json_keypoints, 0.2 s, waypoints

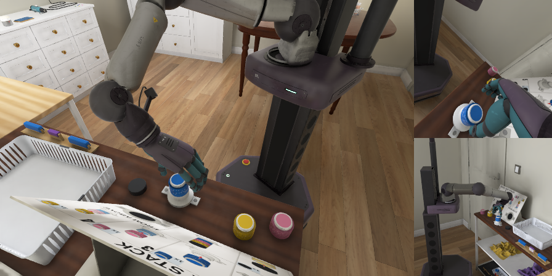R 501 38 96, 0 0 -100, -60 80 0, 80, tips 15 -1 124, 21 95 126, 5 95 125, -12 95 121, -28 93 107. Base. Camera 671 338 525, -48 -57 -67, -76 65 -1
{"arm": {"points": [500.9, 38.3, 215.6, 531.3, -2.1, 95.8, 471.5, 78.5, 95.5], "thumb": [14.6, -0.8, 124.3], "index": [21.2, 94.5, 125.9], "middle": [4.5, 94.6, 125.4], "ring": [-12.4, 94.7, 121.5], "little": [-27.5, 92.8, 107.5]}, "base": [0.0, 0.0, 0.000]}

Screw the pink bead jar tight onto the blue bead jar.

{"arm": {"points": [476.8, 82.7, 234.5, 519.5, 52.1, 115.4, 429.0, 96.6, 114.2], "thumb": [14.7, -0.7, 124.3], "index": [21.4, 95.0, 125.7], "middle": [4.6, 95.0, 125.4], "ring": [-12.3, 94.8, 121.4], "little": [-27.5, 93.0, 107.4]}, "base": [-0.2, 0.0, 0.000]}
